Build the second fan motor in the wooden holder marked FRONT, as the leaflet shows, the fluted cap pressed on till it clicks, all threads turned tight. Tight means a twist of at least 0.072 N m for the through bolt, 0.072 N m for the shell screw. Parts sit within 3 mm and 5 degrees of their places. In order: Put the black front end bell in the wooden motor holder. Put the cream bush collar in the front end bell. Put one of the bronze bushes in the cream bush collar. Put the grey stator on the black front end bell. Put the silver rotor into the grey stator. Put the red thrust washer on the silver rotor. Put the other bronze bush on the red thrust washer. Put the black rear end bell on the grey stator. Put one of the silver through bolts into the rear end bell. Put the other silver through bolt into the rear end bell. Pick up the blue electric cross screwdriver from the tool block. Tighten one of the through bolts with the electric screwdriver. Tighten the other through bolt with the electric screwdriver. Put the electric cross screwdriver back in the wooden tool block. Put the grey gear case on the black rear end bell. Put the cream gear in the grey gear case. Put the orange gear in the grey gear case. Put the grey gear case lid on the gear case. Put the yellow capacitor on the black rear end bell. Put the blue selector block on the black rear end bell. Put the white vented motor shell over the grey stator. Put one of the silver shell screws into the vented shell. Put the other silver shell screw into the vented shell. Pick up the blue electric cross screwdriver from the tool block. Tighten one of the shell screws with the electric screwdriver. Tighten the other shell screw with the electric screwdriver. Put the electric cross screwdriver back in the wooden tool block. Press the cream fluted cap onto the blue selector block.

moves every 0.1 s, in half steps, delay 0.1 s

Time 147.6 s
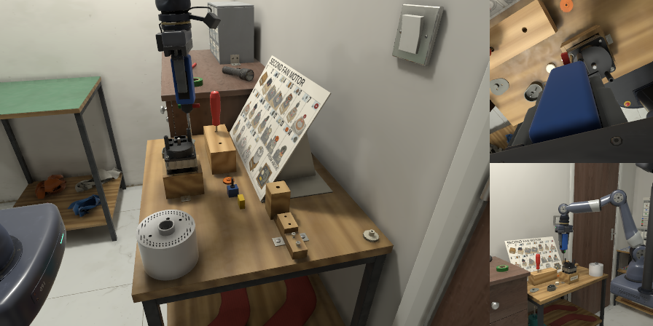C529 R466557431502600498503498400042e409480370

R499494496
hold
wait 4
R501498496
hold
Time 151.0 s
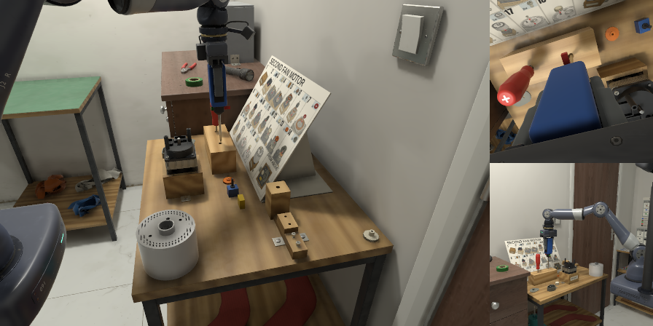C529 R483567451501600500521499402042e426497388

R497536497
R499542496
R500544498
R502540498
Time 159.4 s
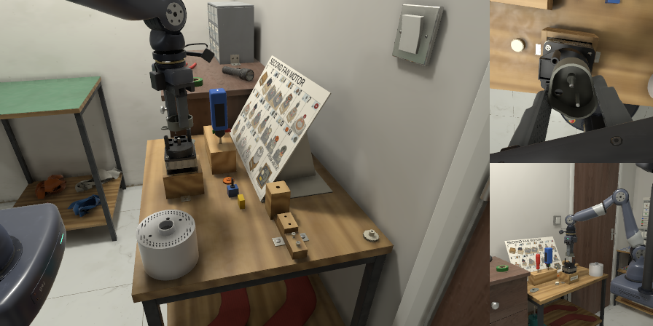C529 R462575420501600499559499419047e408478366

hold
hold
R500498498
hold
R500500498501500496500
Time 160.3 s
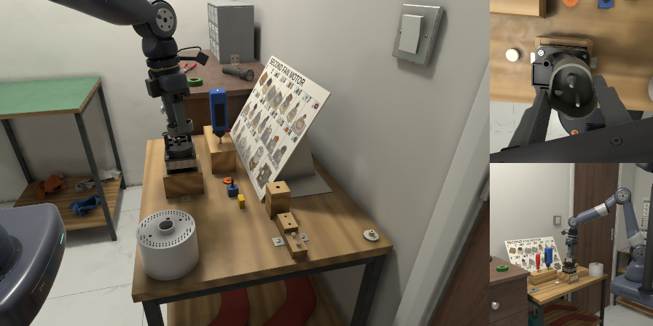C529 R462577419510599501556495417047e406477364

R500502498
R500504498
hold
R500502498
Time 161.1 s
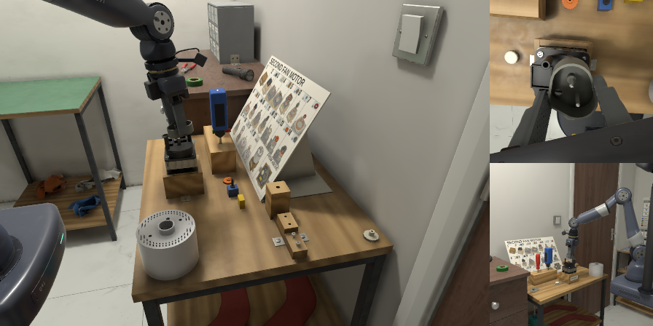C529 R462578419511599501556495417047e405477364

R502500498
R500502498500500502500
R500504498499500506500
R500504498498500509500
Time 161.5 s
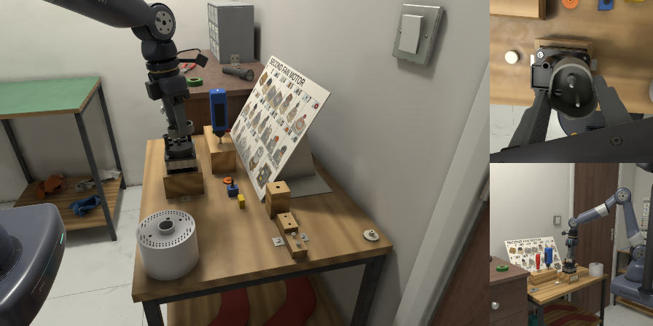C529 R462579419510600501556495417047e406477365

R500506498498500511500
R502508498498500511500
R500510498498500509500
R500510498
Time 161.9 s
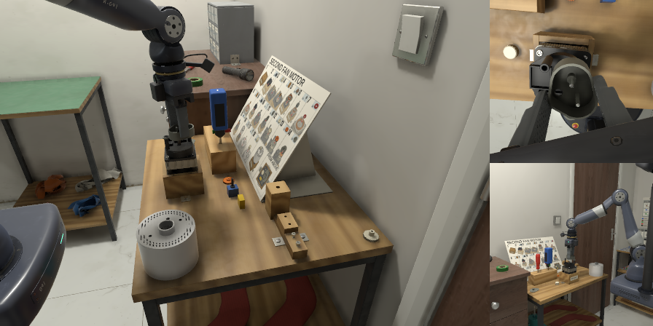C529 R462580419502600500556499417047e409479367

R500508498
R500506498
R500506498
R500504498
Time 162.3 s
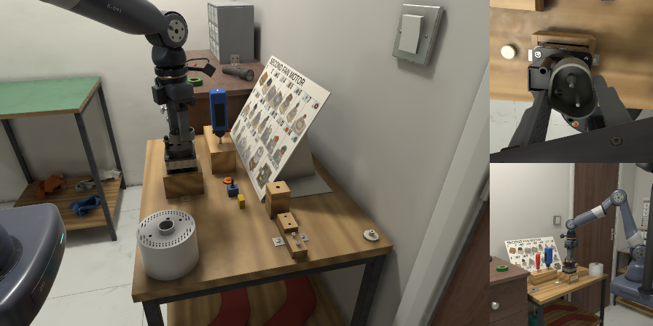C529 R462582419501600499556499417047e410479368

R500504498
R500504498
R500508498
R500508498
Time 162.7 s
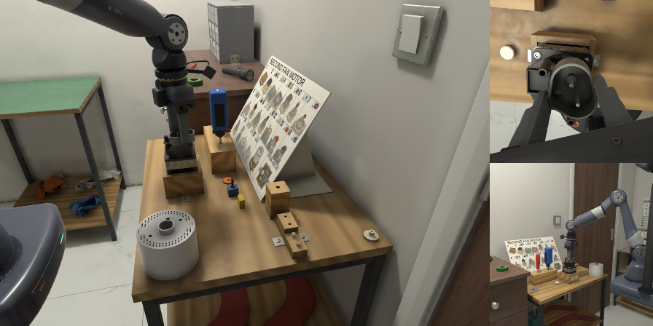C529 R462584419501600499556499417047e411480368

R500510498
R500510498
R500510498
R500508498
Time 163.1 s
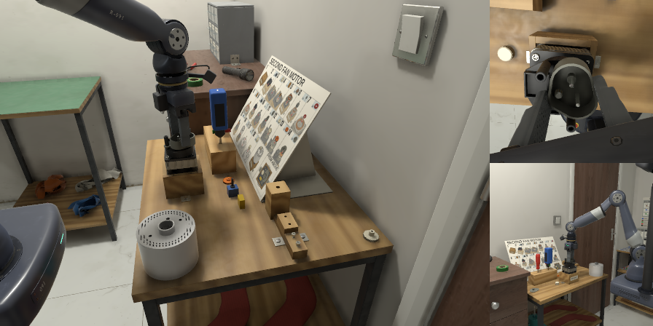C529 R462586419501600499556499417047e412480369

R500506498
R500504498
R500502498
hold
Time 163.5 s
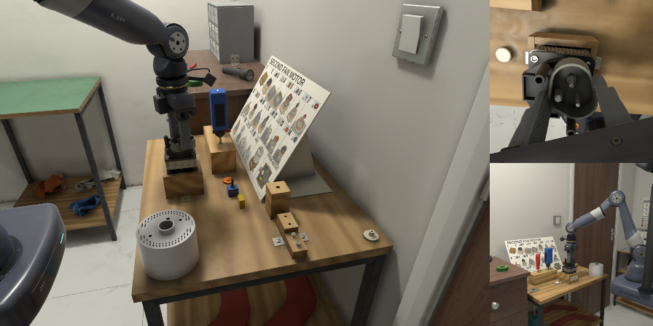C529 R462587419501600499556499417047e412481370

hold
R500500498500500500510
R500500498500500500507
hold
hold
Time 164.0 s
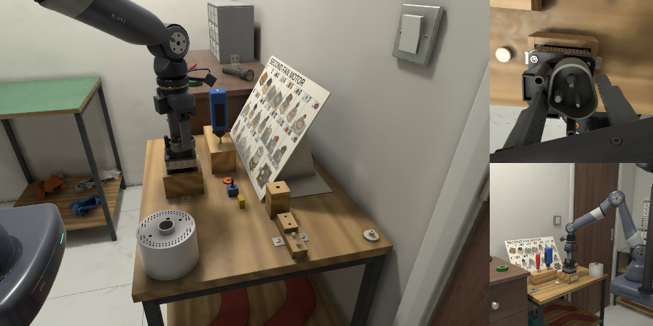C529 R462588419501600499556499417054e412481370

R500490498
R500476498
R503462495
R512456491502502498500
R535462482502504498500
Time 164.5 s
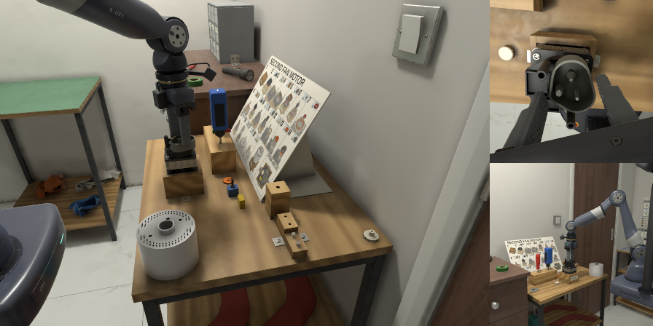C529 R463583419501600499556499417054e411480368

R567478469501504496500
R595498456501506496500
R611514446503508493500
R619524445504510491500
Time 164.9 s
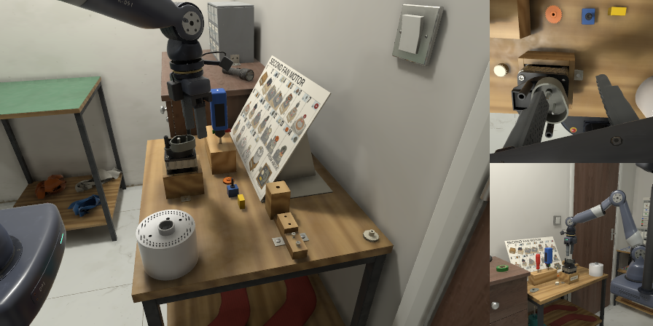C529 R476579413504600500553498415054e415480366

R621528444504510491500
R623532444504512491500
R622532442504512489500
R619532445504512489500
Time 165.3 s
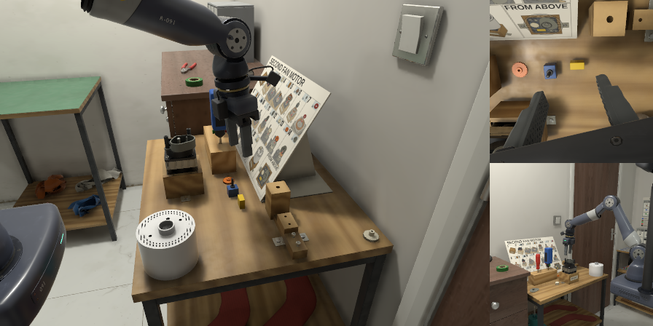C529 R502585401509600503546498411054e429487365

R621532444506512488500
R621532444506512488500
R621530444506512488500
R621532446506512490500
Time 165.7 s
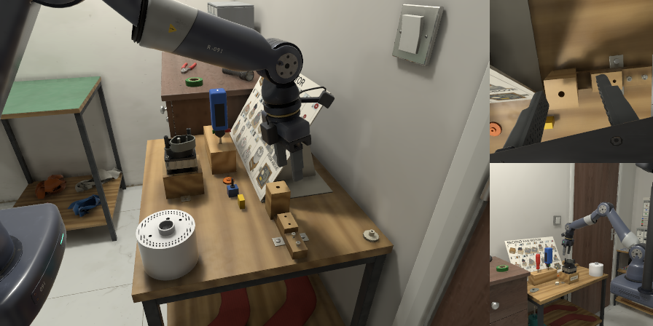C529 R528592388516599505538498408054e445498362

R619534447504512491500
R614538450504510491500
R607542455505506493500
R587540466503504495500
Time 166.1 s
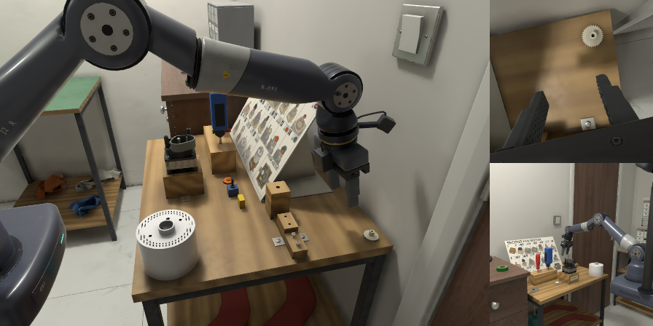C529 R554600377522597506530499405054e461517357

R557536481501504496500
R529526491
R510512498
hold
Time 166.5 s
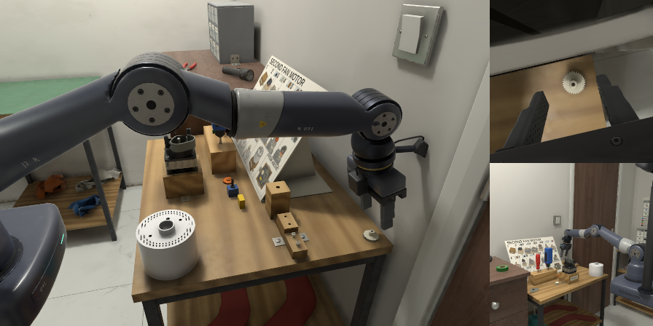C529 R567607372525597507528500404054e470536355

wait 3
R498498500
hold
R498498500
hold
hold
R496508499500500500469
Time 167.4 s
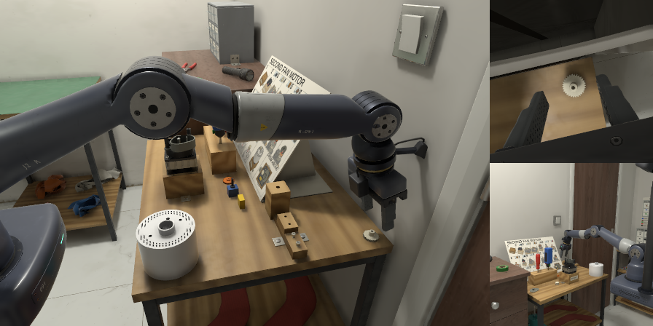C529 R567608372525597507528500404054e470537355

R494518499
R492530500
R494538501
R496534501
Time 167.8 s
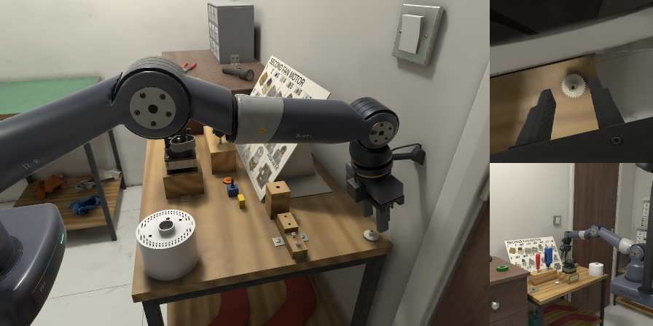C529 R567612372525597507528500404034e470537355

R498522498
R498508498
hold
hold
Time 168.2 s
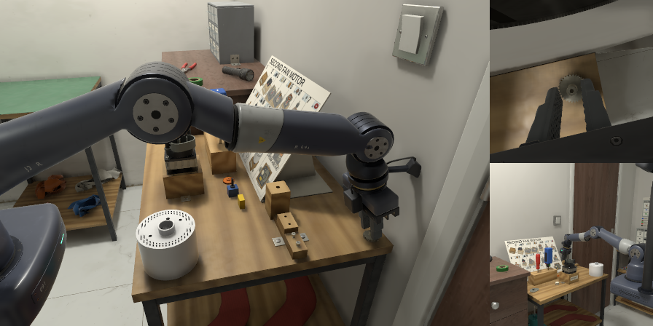C529 R566617372525597507528500404023e470539355

R500498498502500500477
hold
R498498498500500500500
hold
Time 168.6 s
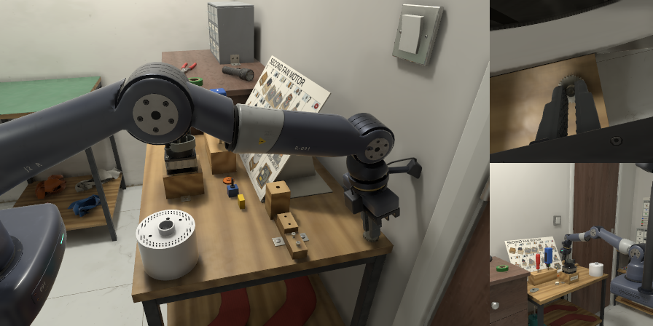C529 R566617372525596508528500404011e471539355

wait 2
R498496498
R496482499
R488464501
R469442507500498500500
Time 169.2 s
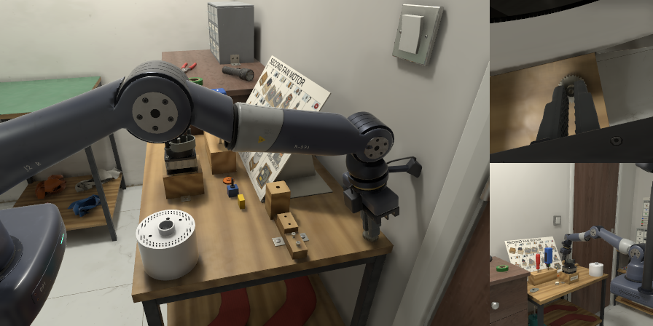C529 R566616372525597507528500404010e470538355

R448428516500496500500
R420426528500494500500
R398434539498494502500
R385444546498492502500
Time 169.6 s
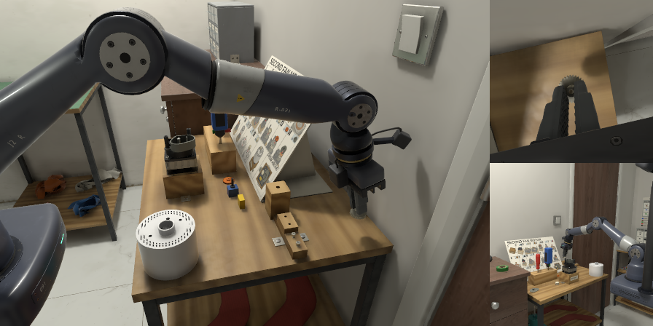C529 R556603376526596508530500405010e462518356

R381454547500490502500
R378460550500490502500
R380462550500490502500
R382462549500490502500
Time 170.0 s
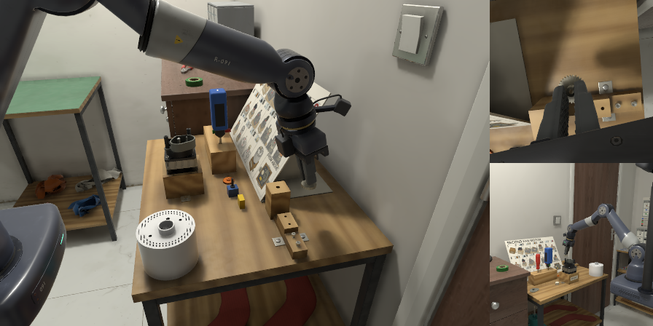C529 R530592386525596509537500407010e444496359

R378460552500490502500
R380462552500488500500
R380462550500488500500
R382462549500490502500
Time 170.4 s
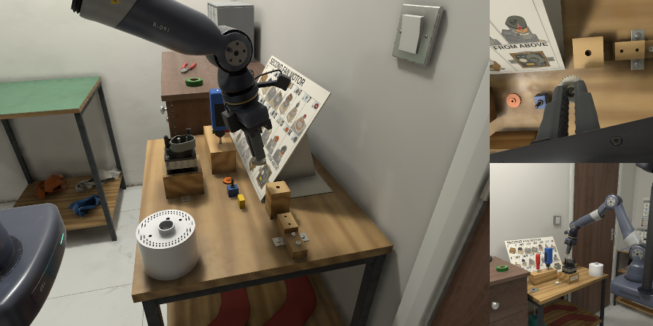C529 R505584398524596511544499410010e425483360

R380462552498490502500
R382464549498492502500
R384466549500494502500
R399480543500494502500
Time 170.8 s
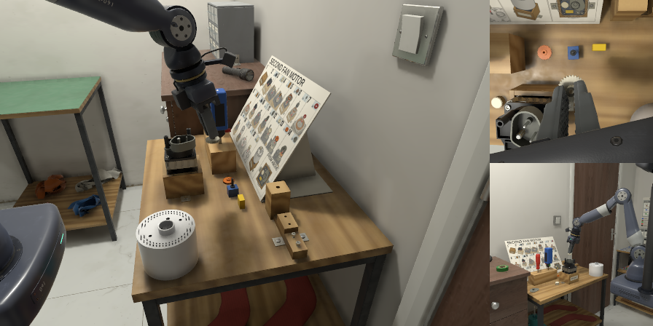C529 R479576409523597512550499413010e407476358

R422500534500496502500
R451516521500498502500
R476524510
R493518504
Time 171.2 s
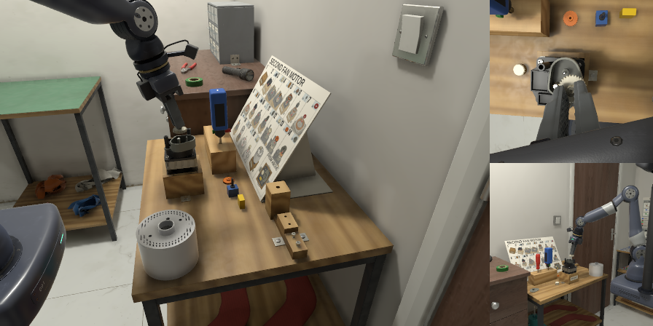C529 R462575416523597513553499415010e399474357

hold
hold
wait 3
R501498496
hold
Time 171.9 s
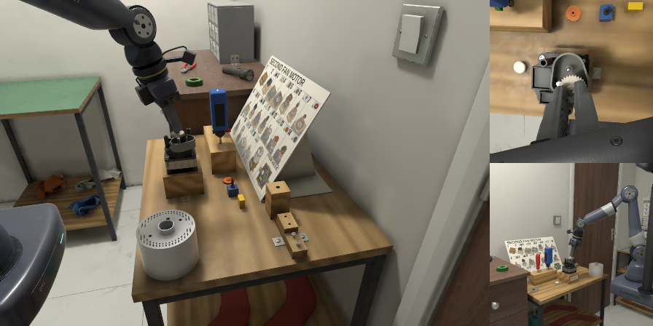C529 R461577417522597513553499415010e400474358

hold
hold
R500502498
R500506498502500498500
R500510500
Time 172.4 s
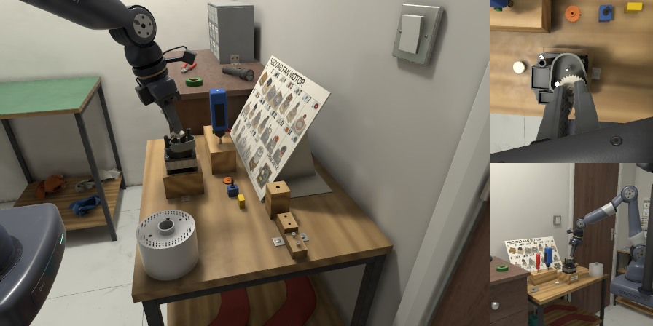C529 R461577417522597513553499415010e400474358

R500510500
R500510498
R500506498
R500506498
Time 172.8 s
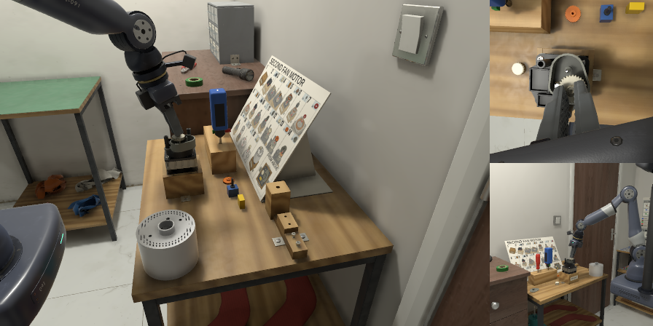C529 R461580417523596513553499415010e400474359

R500510498
R500514498
R500512498
R500508498
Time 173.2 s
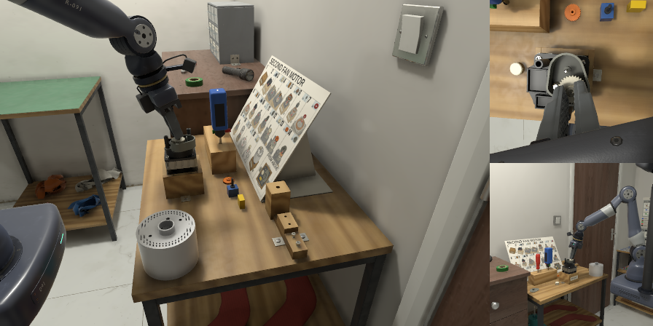C529 R461582417523596513553499415010e401475359

R500506498
R500504498
hold
hold
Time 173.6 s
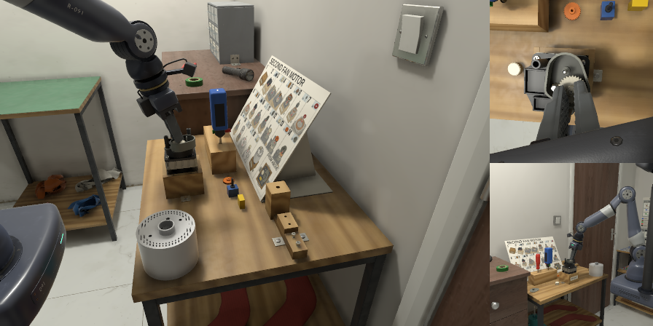C529 R461584417523596513553499415010e402475360

R500498498500500500514
hold
hold
hold
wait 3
